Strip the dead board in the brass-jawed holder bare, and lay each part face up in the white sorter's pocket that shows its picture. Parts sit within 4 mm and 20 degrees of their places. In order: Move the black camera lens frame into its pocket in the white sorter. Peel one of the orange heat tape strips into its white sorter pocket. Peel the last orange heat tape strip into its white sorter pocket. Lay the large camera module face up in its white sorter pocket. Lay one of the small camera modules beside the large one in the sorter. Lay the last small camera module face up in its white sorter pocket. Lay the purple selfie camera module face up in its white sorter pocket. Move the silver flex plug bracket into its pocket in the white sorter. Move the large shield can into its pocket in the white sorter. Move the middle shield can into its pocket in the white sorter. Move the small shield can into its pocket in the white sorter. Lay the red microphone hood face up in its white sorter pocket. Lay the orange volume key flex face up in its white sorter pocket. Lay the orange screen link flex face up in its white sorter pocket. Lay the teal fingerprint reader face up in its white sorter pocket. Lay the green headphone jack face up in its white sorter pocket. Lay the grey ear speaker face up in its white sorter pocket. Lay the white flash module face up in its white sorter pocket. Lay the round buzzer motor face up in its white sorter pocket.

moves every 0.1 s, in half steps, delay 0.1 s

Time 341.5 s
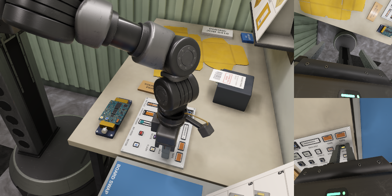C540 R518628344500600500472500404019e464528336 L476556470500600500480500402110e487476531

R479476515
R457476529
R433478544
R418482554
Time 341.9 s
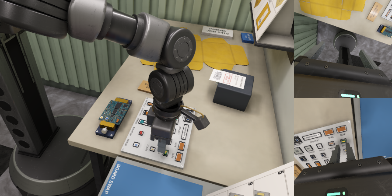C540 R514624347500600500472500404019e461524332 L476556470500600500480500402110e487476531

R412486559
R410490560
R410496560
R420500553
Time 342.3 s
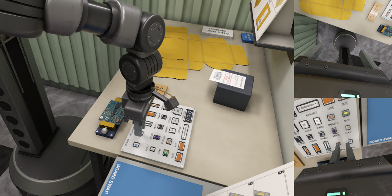C540 R495621360501600500472500404019e454521324 L476556470500600500480500402110e487476531

R435504543
R455506530
R474508519
R487506509
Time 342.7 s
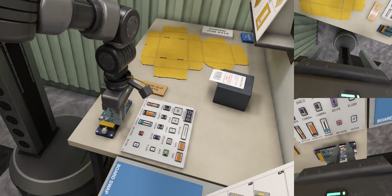C540 R483622367501600500472500404019e454523323 L476556470500600500480500402110e487476531

hold
hold
hold
R500504500
R501510502
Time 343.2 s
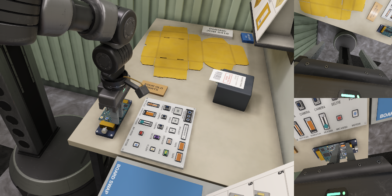C540 R482622368500600500472500404019e454523323 L476556470500600500480500402110e487476531

R501510502
R500508500
hold
hold
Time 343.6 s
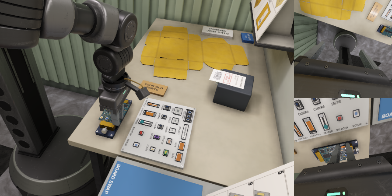C540 R482624368500600500472500404019e454524324 L476556470500600500480500402110e487476531

hold
R500500500500500500490
hold
hold
hold
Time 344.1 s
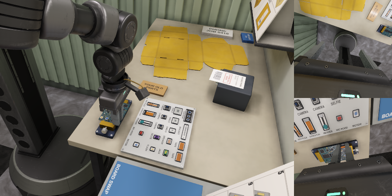C540 R482624368500600500472500404014e454524324 L476556470500600500480500402110e487476531

hold
R500500500500500500495
hold
R500498500
hold
R500496500
R500492500
R500486500
R510488497
R527490490
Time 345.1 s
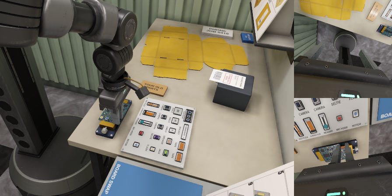C540 R482623368500600500472500404014e454523323 L476556470500600500480500402110e487476531

R551494482
R573498474
R586504469
R593510467
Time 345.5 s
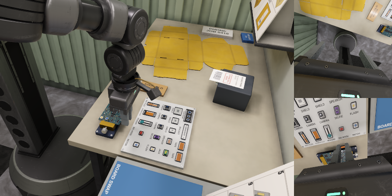C540 R491621365500600500472500404014e455523325 L476556470500600500480500402110e487476531

R594512466e535506544
R593514467
R584510469
R567510476
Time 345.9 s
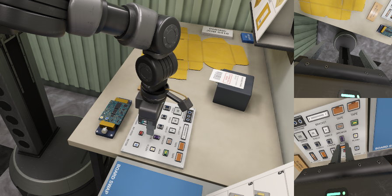C540 R509624358499600501472500404014e462524333 L476557470500600500480500402110e487477531

R547508483
R527508490
R511506495
hold
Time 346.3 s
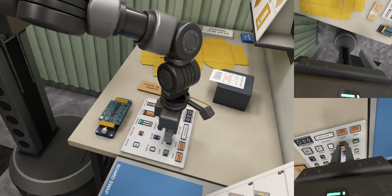C540 R520625355500600500472500404014e467528340 L476556470500600500480500402110e486476531

R500500500
hold
hold
R500506500
R498512501
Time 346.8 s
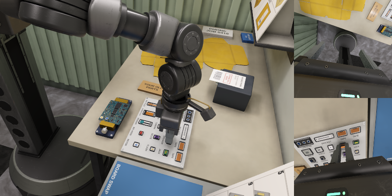C540 R520626354500600500472500404014e467528341 L476556470500600500480500402110e487476531

R498512501
R501508502500500500510
R500504500500500500506
hold
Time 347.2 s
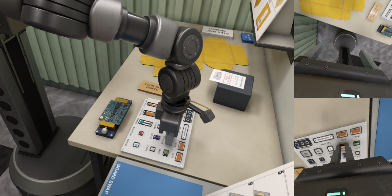C540 R520628354500600500472500404022e467529341 L476556470500600500480500402110e487476531

hold
R500498500
R500492500
R497486502
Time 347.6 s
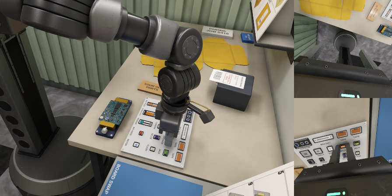C540 R520628354500600500472500404020e467529341 L476556470500600500480500402110e487476531

R483480507
R464476511500500500493
R437474519
R413478526
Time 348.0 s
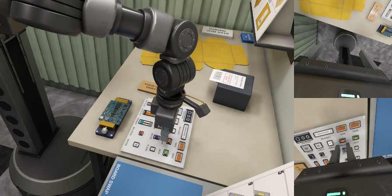C540 R516624356500600500472500404020e465526338 L476556470500600500480500402110e487477531

R402484532
R399490531e463484453
R399494534
R399498534
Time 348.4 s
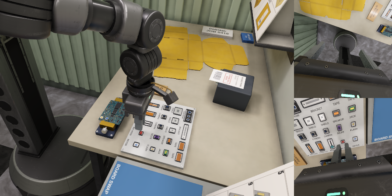C540 R496621362501600500472500404013e457523327 L476556470500600500480500402110e487476531

R399502534
R402500532
R417502526e490502493
R435506520
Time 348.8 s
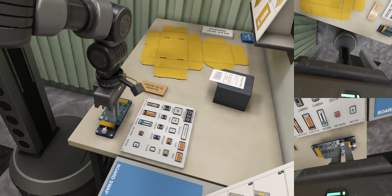C540 R477621369501600500472500404013e452523322 L476556470500600500480500402110e487476531

R461506514
R480504507
R492504503
hold
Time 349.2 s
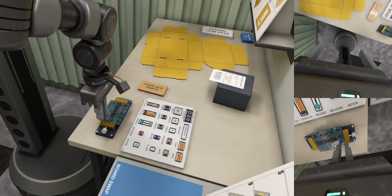C540 R470622371500600500472500404013e451523321 L476556470500600500480500402110e487476531

hold
R498506501
R498510501
R500512500
hold
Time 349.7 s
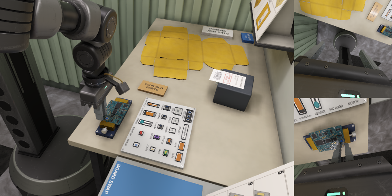C540 R469623371500600500472500404013e452524321 L476556470500600500480500402110e487476531

R500504500
hold
R500500500500500500487
hold
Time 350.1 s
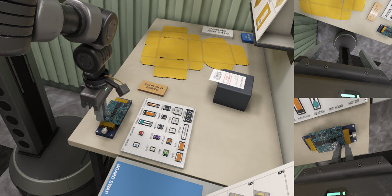C540 R469624371500600500472500404013e452525321 L476556470500600500480500402110e487476531

hold
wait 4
R500498500
R500496500
hold
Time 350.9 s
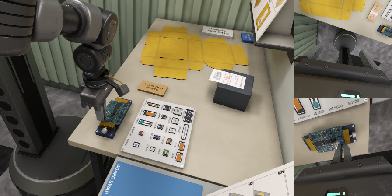C540 R469624371500600500472500404007e452525321 L476556470500600500480500402110e487476531

R500494500
R500488500
R513486493
R527490483
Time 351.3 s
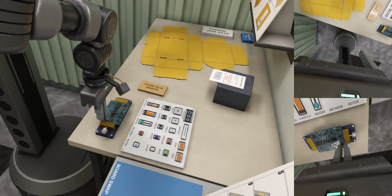C540 R470622371500600500472500404007e452524321 L476556470500600500480500402110e487476531

R551496468
R573498454
R589500445e505492506
R594502442
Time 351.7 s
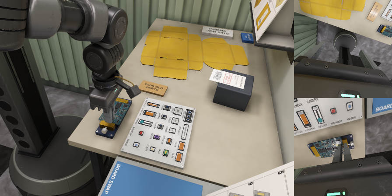C540 R479621365500600500472500404007e450523320 L476556470500600500480500402110e487476531

R594508442
R592514443
R584516449
R568516458
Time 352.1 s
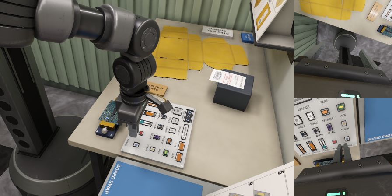C540 R497623354499600501472500404007e454524323 L476556470500600500480500402110e487476531

R546514472
R525510484
R513506493
hold
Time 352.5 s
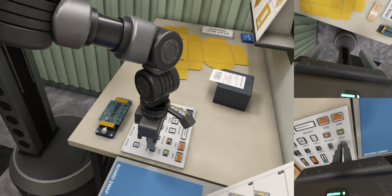C540 R508625347500600500472500404007e458526327 L476556470500600500480500402110e487476531

hold
hold
R498506501
R498512501
R500512500
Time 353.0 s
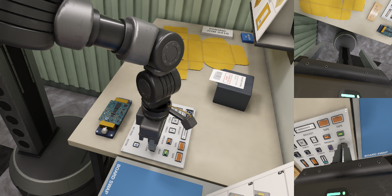C540 R508626347500600500472500404007e458527328 L476556470500600500480500402110e487476531

R499508498500500500510
R500502500500500500506
R500500500
hold
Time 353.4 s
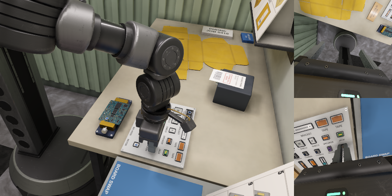C540 R508628347500600500472500404012e458528328 L476556470500600500480500402110e487476531

hold
R500494500
R497486502
R486478508
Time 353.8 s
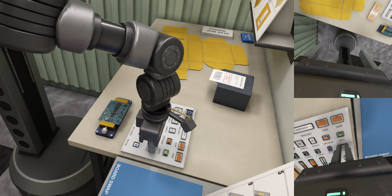C540 R508628347500600500472500404013e458528328 L476556470500600500480500402110e487476531

R470474520
R447474536500500500503e480472480
R428476547e475474476
R417484556
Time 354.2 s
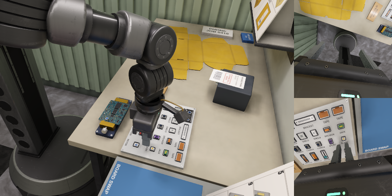C540 R503623351500600500472500404015e455524325 L476556470500600500480500402110e487476531

R413492558
R413496558
R417500556
R428504547
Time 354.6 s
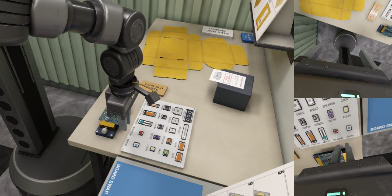C540 R486621362501600500472500404016e451522321 L476556470500600500480500402110e486477531

R444506536
R465506523
R482504513
hold
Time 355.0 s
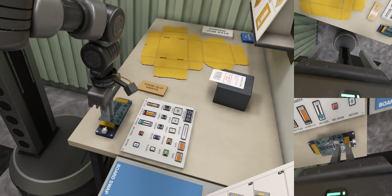C540 R474622369500600500472500404016e452524321 L476556470500600500480500402110e486477531

hold
hold
R500506500
R500512500
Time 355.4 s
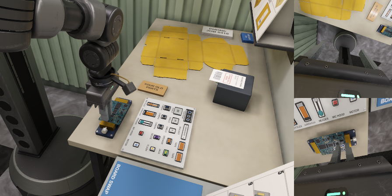C540 R474622370500600500472500404016e452524321 L476556470500600500480500402110e486477531

R500512500
R500508500
hold
hold
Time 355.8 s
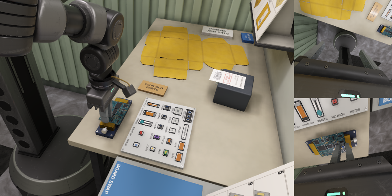C540 R474624370500600500472500404016e452526321 L476556470500600500480500402110e486477531

R500500500500498500484
hold
R500500500500500500500
hold
hold
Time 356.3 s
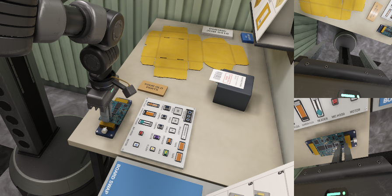C540 R474624370500600500472500404008e452526321 L476556470500600500480500402110e486477531

hold
R500498500
R500496500
R500494500
R500490500
R503488498
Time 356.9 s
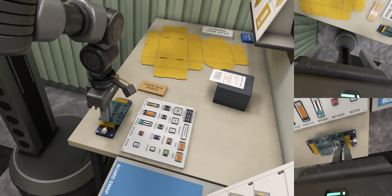C540 R474623370500600500472500404008e452525321 L476556470500600500480500402110e486477531

R513488488
R528492474
R550496456
R566500445
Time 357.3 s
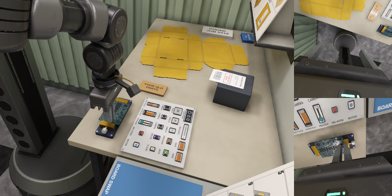C540 R478621367500600500472500404008e451524320 L476556470500600500480500402110e486477531

R574506439
R573514437
R561518448e510506510
R543518461
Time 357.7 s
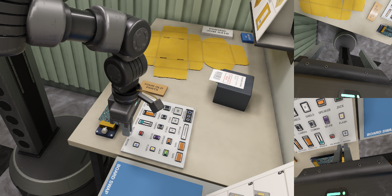C540 R492623355499600501472500404008e450525320 L476556470500600500480500402110e486477531

R526514478
R515508489
hold
R500502497
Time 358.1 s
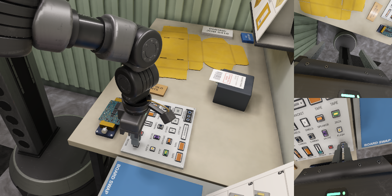C540 R497626351500600500472500404008e452526322 L476556470500600500480500402110e486477531

hold
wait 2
R498506501
R498512501
R500514500
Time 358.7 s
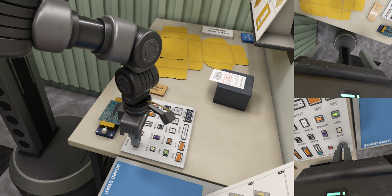C540 R497626350500600500472500404008e452526322 L476556470500600500480500402110e486477531

R500508500500500500510
R500502500500500500507
hold
hold
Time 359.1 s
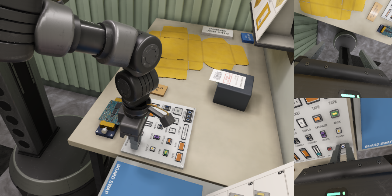C540 R497628350500600500472500404015e452528322 L476556470500600500480500402110e486477531

hold
R501492502
R501482502
R501466502
R504448505500500500540
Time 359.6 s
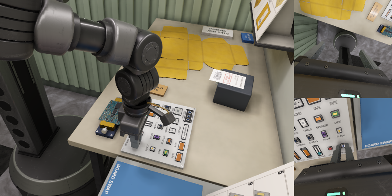C540 R497626351500600500472500404015e452527322 L476556470500600500480500402110e486477531

R514422512500500500540
R526402523500500500540
R541402537500500500540
R551414547500500500540
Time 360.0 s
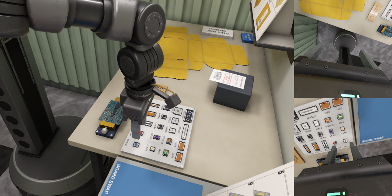C540 R499612353500600500472500404049e452518323 L476556470500600500480500402110e486477531

R552440548498500501540
R548466542498500501532e536474556
R534486530
R519496516
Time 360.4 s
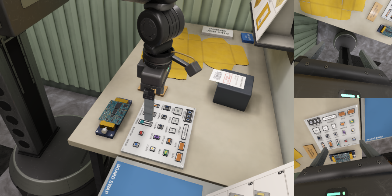C540 R509599362500600500472500404107e459511333 L476556470500600500480500402110e486477531

R507498507
hold
hold
hold
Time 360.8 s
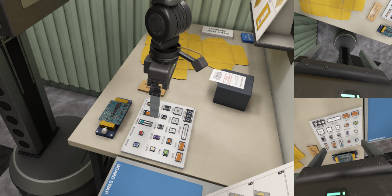C540 R512599364500600500472500404110e461510336 L476556470500600500480500402110e486477531

hold
hold
hold
hold
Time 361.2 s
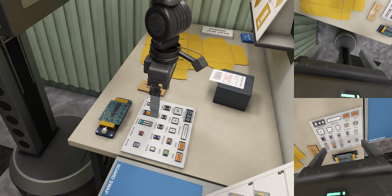C540 R512599364500600500472500404110e461510336 L476556470500600500480500402110e486477531

hold
hold
hold
hold
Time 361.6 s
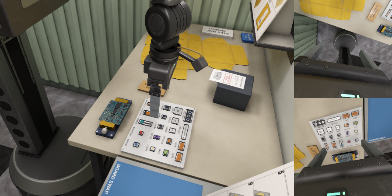C540 R512599364500600500472500404110e461510336 L476556470500600500480500402110e486477531

done
